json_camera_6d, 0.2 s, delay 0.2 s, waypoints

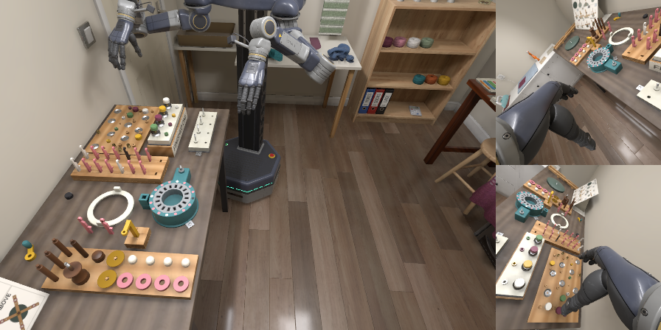R -463 -416 1052, -1 69 72, -33 68 -65, 96, tips 15 -12 123, 21 106 124, 4 106 125, -13 107 122, -28 104 102. L -4 -226 940, -1 69 72, 33 -68 66, 96, tips 15 12 123, 21 -106 124, 4 -106 125, -13 -107 122, -28 -104 102. Base. Camera 1629, 1 -69 -72
{"right": {"position": [-0.463, -0.416, 1.052], "rotation": [0.944, 0.242, -0.226, -0.331, 0.680, -0.654], "gripper": 0.096, "thumb": [0.015, -0.012, 0.123], "index": [0.021, 0.106, 0.124], "middle": [0.004, 0.106, 0.125], "ring": [-0.013, 0.107, 0.122], "little": [-0.028, 0.104, 0.102]}, "left": {"position": [-0.004, -0.226, 0.940], "rotation": [-0.944, -0.244, 0.224, 0.331, -0.679, 0.655], "gripper": 0.096, "thumb": [0.015, 0.012, 0.123], "index": [0.021, -0.106, 0.124], "middle": [0.004, -0.106, 0.125], "ring": [-0.013, -0.107, 0.122], "little": [-0.028, -0.104, 0.102]}, "base": [0.000, 0.000, 0.000]}

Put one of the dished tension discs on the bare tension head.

{"right": {"position": [-0.463, -0.416, 1.052], "rotation": [0.944, 0.244, -0.224, -0.331, 0.679, -0.656], "gripper": 0.096, "thumb": [0.015, -0.012, 0.123], "index": [0.021, 0.106, 0.124], "middle": [0.004, 0.106, 0.125], "ring": [-0.013, 0.107, 0.122], "little": [-0.028, 0.104, 0.102]}, "left": {"position": [-0.003, -0.225, 0.940], "rotation": [-0.944, -0.245, 0.223, 0.331, -0.679, 0.656], "gripper": 0.096, "thumb": [0.015, 0.012, 0.123], "index": [0.021, -0.106, 0.124], "middle": [0.004, -0.106, 0.125], "ring": [-0.013, -0.107, 0.122], "little": [-0.028, -0.104, 0.102]}, "base": [0.003, -0.039, 0.065]}
